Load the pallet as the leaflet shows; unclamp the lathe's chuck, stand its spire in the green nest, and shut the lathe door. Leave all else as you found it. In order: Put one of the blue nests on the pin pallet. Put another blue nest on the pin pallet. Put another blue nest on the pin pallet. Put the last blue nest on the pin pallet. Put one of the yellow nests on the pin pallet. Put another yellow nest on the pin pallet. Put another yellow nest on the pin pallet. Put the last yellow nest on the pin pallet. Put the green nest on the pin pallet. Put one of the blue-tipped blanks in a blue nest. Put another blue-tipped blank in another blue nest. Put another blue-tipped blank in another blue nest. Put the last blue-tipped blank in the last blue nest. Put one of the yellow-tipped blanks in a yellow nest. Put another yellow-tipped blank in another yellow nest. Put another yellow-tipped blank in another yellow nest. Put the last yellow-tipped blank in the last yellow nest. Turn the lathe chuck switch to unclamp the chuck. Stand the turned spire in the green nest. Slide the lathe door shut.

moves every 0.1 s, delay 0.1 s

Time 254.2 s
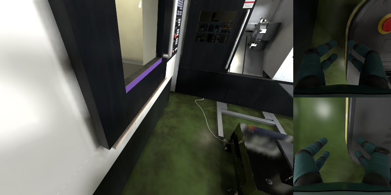C534 R561752239500600500400500499063t519460631i519540631m481540631r481460631e570622239 L443751239500600500600500500022t518519631i519481631m481481631r481519631e430622223 E500534

B566457492
B565458493
B564458493
B563459493
B561460493
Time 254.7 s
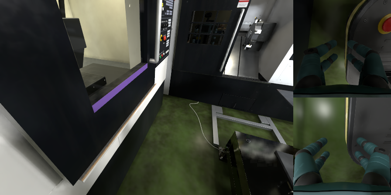C534 R561752239500600500400500499063t519460631i519540631m481540631r481460631e573622242 L443751239500600500600500500022t518519631i519481631m481481631r481519631e432622226 E500534

B560461493
B558462494
B556463494
B554465494
B552467494
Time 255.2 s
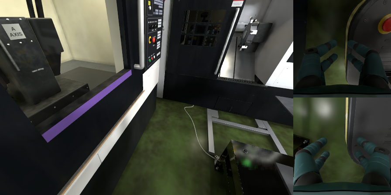C534 R561752239500600500400500500063t519460631i519540631m481540631r481460631e571622240 L443751239500600500600500500022t518519631i519481631m481481631r481519631e430622223 E500534

B549469494
B545470495
B542472495
B539474496
B536477496
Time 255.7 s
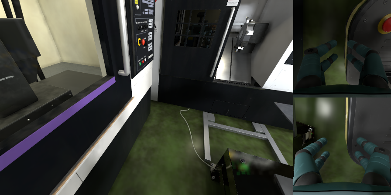C534 R560752239500600500400500499063t519460631i519540631m481540631r481460631e571622240 L443751239500600500600500500022t518519631i519481631m481481631r481519631e431622224 E500534

B533479496
B529482497
B525484497
B520487498
B517489498
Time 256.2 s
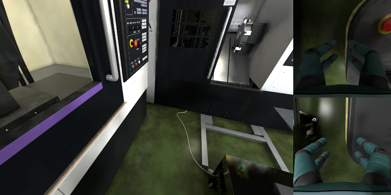C534 R560752239500600500400500500063t519460631i519540631m481540631r481460631e572622242 L443751238500600500600500500022t518519631i519481631m481481631r481519631e432622226 E500534

B513492499
B509494499
hold
hold
hold
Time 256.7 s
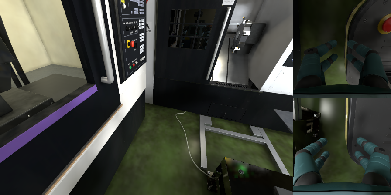C534 R560752239500600500400500499063t519460631i519540631m481540631r481460631e572622242 L443751238500600500600500500022t518519631i519481631m481481631r481519631e432622226 E500534

hold
hold
hold
B502500499
B509498496
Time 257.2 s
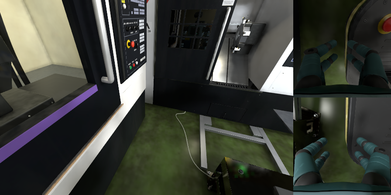C534 R561752239500600500400500500063t519460631i519540631m481540631r481460631e572622242 L443751239500600500600500500022t518519631i519481631m481481631r481519631e432622226 E500534

B518496492
B527494488
B536493484
B544491480
B551489477
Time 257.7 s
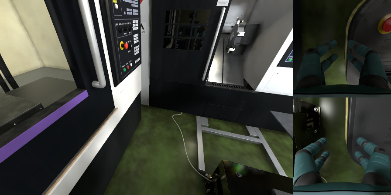C534 R561752240500600500400500500063t519460631i519540631m481540631r481460631e572622241 L443751239500600500600500500022t518519631i519481631m481481631r481519631e432622224 E500534

B557488474
B562487472
B566485470
B569484468
B571484467
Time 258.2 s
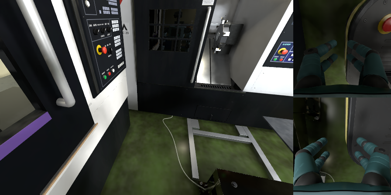C534 R561752240500600500400500500063t519460631i519540631m481540631r481460631e572622240 L444751239500600500600500500022t518519631i519481631m481481631r481519631e432622222 E500534

B572485468
B571485468
B568485469
B565485470
B561487473
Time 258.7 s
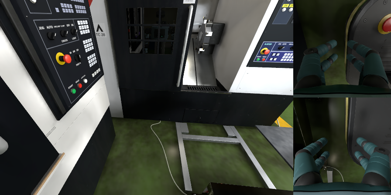C534 R561752239500600500400500500063t519460631i519540631m481540631r481460631e573622242 L443751238500600500600500500022t518519631i519481631m481481631r481519631e432622226 E500534

B555488475
B549490478
B542491481
B534493485
B524495488
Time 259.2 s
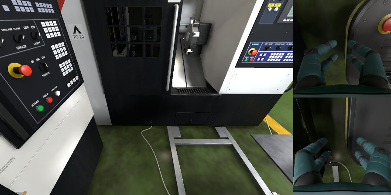C534 R561752239500600500400500500063t519460631i519540631m481540631r481460631e572622240 L443751238500600500600500500022t518519631i519481631m481481631r481519631e432622223 E500534

B515497493
B507499497
B507500499
B513502498
B524504497
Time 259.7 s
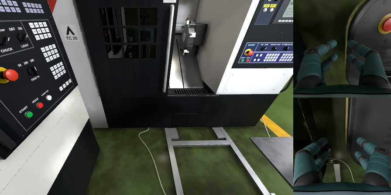C533 R561752240500600500400500500063t519460631i519540631m481540631r481460631e573622243 L443751239500600500600500500022t518519631i519481631m481481631r481519631e432622227 E500534

B535506495
B544508494
B552509493
B559510493
B564510492
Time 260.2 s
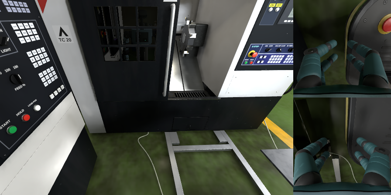C534 R561752240500600500400500499063t519460631i519540631m481540631r481460631e573622240 L443751239500600500600500500022t518519631i519481631m481481631r481519631e433622224 E500534

B567511491
B570511491
B570511491
B569511491
B566511491
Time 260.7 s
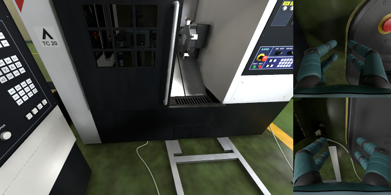C534 R561752239500600500400500500063t519460631i519540631m481540631r481460631e573622239 L443751239500600500600500500022t518519631i519481631m481481631r481519631e433622222 E500534

B562510491
B556509492
B549508494
B541507495
B531505496
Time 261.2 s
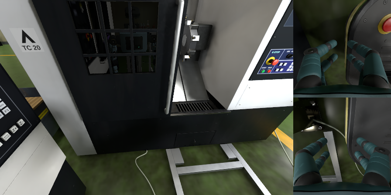C534 R561752239500600500400500499063t519460631i519540631m481540631r481460631e573622240 L443751238500600500600500500022t518519631i519481631m481481631r481519631e433622223 E500534

B521503497
B510502499
hold
hold
hold
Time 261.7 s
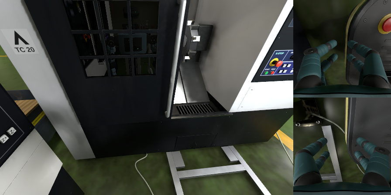C534 R561752239500600500400500500063t519460631i519540631m481540631r481460631e573622242 L443751239500600500600500500022t518519631i519481631m481481631r481519631e432622226 E500534

hold
hold
R501500503500499500500
R502498516502496502500
R505496538504491505500
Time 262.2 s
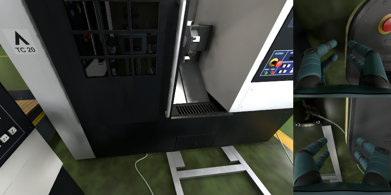C534 R561752240500600500400500499063t519460631i519540631m481540631r481460631e573622243 L443751239500600500600500500022t518519631i519481631m481481631r481519631e432622226 E500534

R509490567508485508500e521491524
R512481599513478511500e529486534
R515466630520470512500e538478541
R516445659529463513500
R517417682539457512500
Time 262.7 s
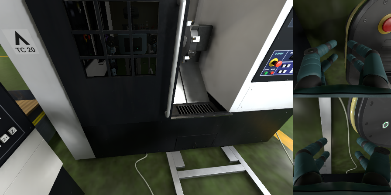C534 R564745274486598513405490472063t519460631i519540631m481540631r481460631e581618253 L443751239500600500600500500022t518519631i519481631m481481631r481519631e432622226 E500534

R519383695549453510500e552449545
R521348697559450504500e554441538
R523314686568449498500e552435529
R524288662576452491500e549433518
R525272630579457486500e544434507
